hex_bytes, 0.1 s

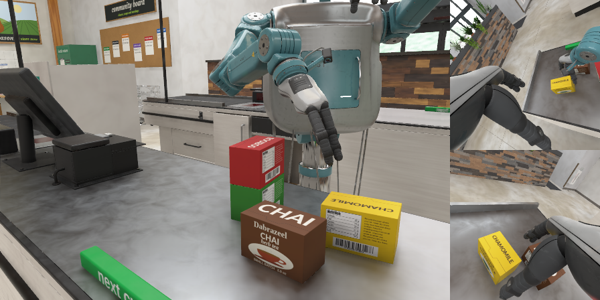R 178 145 580, 33 94 -2, -7 1 -100, 96, tips 15 -10 123, 21 100 126, 4 105 125. L 305 -122 771, 0 100 0, -4 0 100, 96, tips 15 12 123, 21 -106 124, 4 -106 125. Camera 317, -1 25 97, 100 3 0

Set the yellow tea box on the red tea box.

84F8488757AF8298E7000800800800800800800800800800800800800800800800000800800800800800800800800800
